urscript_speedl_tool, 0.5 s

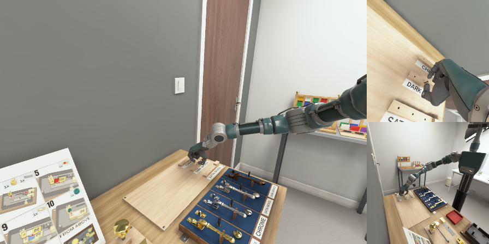R 77 467 757, 3 100 4, -80 0 60, 6, tips 18 32 106, 18 62 108, 6 44 74, -10 41 66, -22 39 59. Base. Camera 484, 0 30 95, 100 -1 0

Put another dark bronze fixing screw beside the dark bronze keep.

speedl(in_tool([0.000, 0.000, 0.000, 0.00, 0.00, 0.00]), a=5)
rq_move(255)
set_thumb([0.000, 0.007, 0.000])
set_index([0.002, -0.018, 0.000])
set_middle([0.000, 0.000, 0.000])
set_ring([0.000, 0.000, 0.000])
set_little([0.000, 0.000, 0.000])
set_base([0.000, 0.000, 0.000])
